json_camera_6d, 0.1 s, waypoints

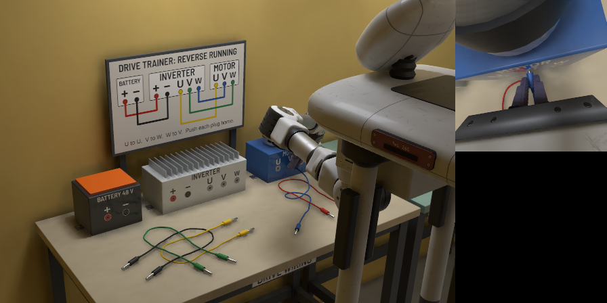R 240 49 2145, -29 65 70, 82 -21 53, 12. Base. Camera 942, 1 -92 -39
{"arm": {"position": [0.240, 0.049, 2.145], "rotation": [-0.493, -0.732, 0.470, 0.820, -0.211, 0.532], "gripper": 0.012}, "base": [0.000, 0.000, 0.000]}

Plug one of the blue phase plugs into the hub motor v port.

{"arm": {"position": [0.234, 0.045, 2.153], "rotation": [-0.489, -0.739, 0.464, 0.822, -0.213, 0.528], "gripper": 0.000}, "base": [0.000, 0.000, 0.000]}
